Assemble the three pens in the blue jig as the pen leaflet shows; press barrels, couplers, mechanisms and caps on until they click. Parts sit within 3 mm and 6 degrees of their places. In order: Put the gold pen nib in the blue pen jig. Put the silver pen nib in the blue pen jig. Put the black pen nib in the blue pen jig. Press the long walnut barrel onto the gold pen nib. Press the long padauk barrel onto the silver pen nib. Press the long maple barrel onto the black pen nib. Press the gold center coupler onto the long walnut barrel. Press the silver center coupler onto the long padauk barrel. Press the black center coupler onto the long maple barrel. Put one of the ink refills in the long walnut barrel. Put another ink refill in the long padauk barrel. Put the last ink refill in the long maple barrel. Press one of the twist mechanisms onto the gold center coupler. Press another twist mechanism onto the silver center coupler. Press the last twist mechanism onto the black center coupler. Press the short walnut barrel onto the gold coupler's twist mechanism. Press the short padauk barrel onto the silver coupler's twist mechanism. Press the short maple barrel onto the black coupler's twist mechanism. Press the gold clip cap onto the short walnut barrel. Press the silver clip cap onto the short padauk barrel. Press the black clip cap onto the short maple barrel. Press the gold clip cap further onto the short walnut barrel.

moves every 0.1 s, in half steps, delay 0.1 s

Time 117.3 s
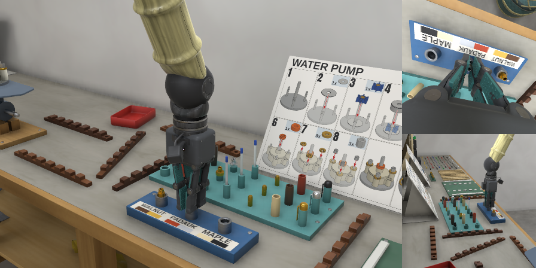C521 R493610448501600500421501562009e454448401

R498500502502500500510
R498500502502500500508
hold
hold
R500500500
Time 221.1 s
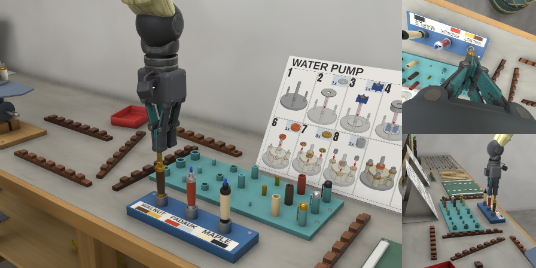C521 R479585463501600501421500561000e438434400

R500508500
R500502502500500500500
R500496502
R498486500
R498476500500500500528
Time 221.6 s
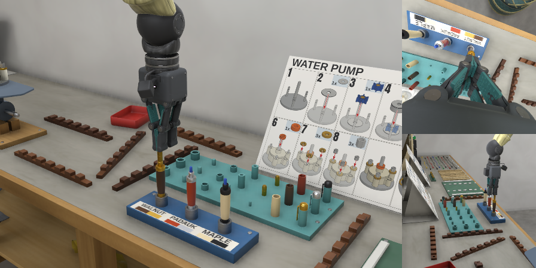C521 R480585463500600501421500561000e438434399

R508478502
R526488506
R549506513
R567522518
R583536521
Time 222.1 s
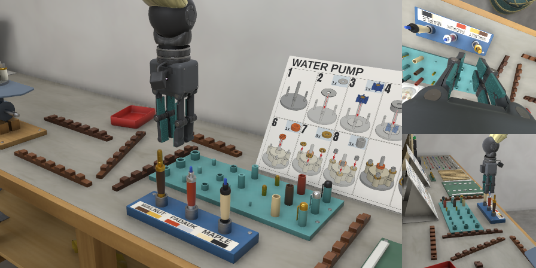C521 R487582465500600500421500561028e439434398

R594544524
R596548526
R598548526
R596546524e561576514
R596546524
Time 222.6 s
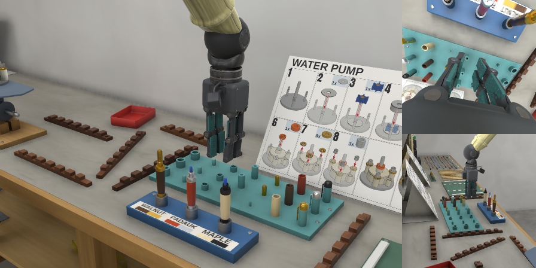C521 R510592471499600500421500562028e456452403

R589546521
R575542519
R557538517500500498500
R539534512
R523528509
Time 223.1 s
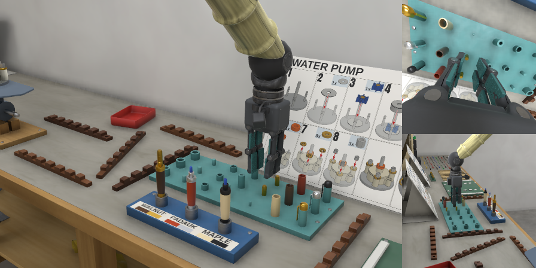C521 R533605477499600500421500562028e468471407

R508522504
R500516502
R498508500
R498504500
hold
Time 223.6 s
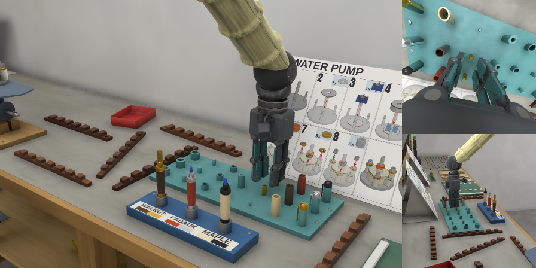C521 R535610477500600500421500562028e470477409

hold
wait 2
R498510500
R498520500
R500524500
R500520500
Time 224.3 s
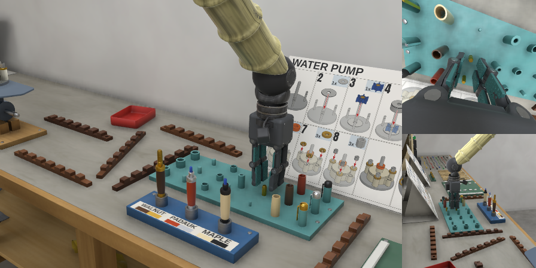C521 R535613477500600500421500562028e471478410

R500512500
R498506502
hold
R500500500
R500498500500500500472
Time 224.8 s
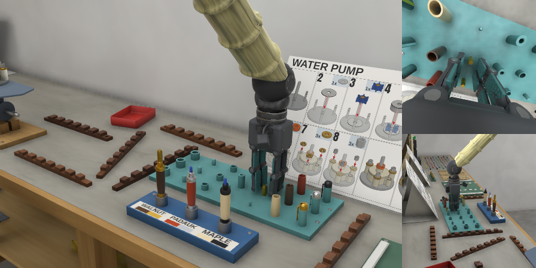C521 R535616477500600500421500562028e471481411

hold
R500500500
hold
hold
R498494500
R498490500
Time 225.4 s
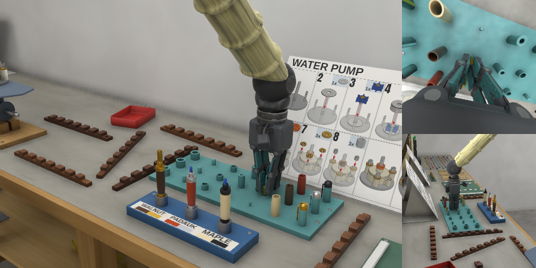C521 R535616477500600500421500562009e471481410

R500482500
R498474498
R490468495
R479466487
R462458476
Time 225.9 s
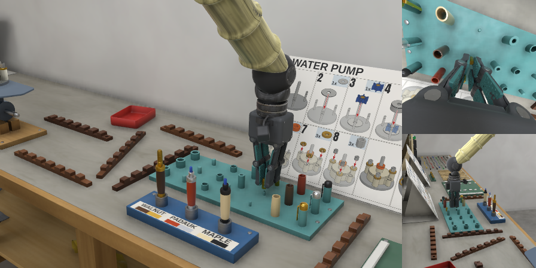C521 R534610477500600500421500562009e470476409

R448448465
R437442458
R429442454
R427442452
R427442452
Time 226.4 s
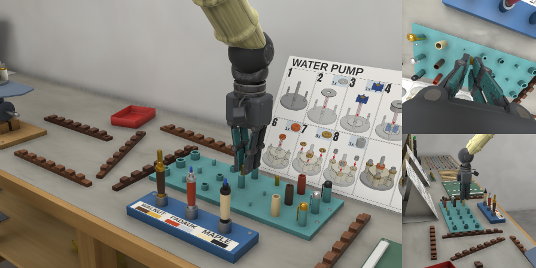C521 R520597467501600501421500562009e461457402

R429446452e459430452
R433450456e459438454
R442458461e462446462
R450468467e466456472
R460482474e475470479
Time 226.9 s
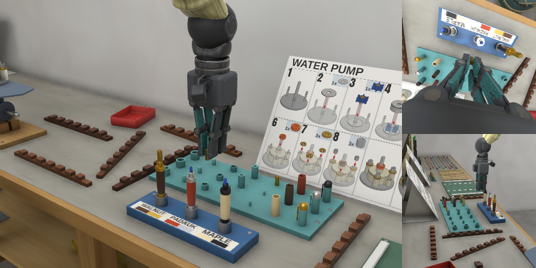C521 R502583455501600501421500561009e449439391

R471494482e483484489
R485508489e496496498
R496514498500500500500
R498514502
R500508500
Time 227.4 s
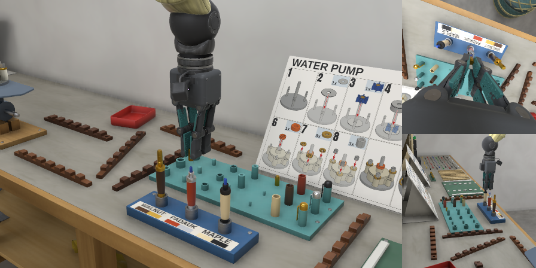C521 R495583451500600500421500562009e446435388

R500504500
hold
hold
hold
hold
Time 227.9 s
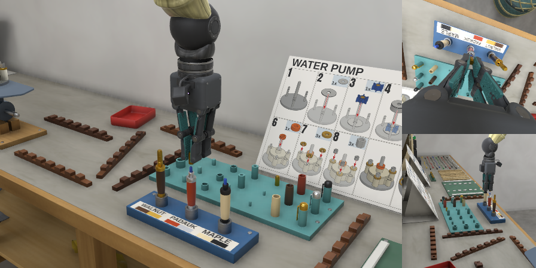C521 R495584451500600500421500562009e447436389

R498504500
R498508500
R500512500
R500512500
R498512500
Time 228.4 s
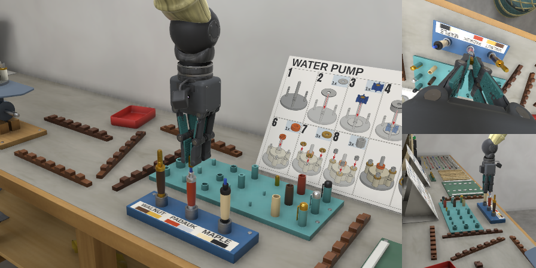C521 R495586451500600500421500562009e447436390

R498512500
hold
R500502500500500500510
R500500500502500500504
hold
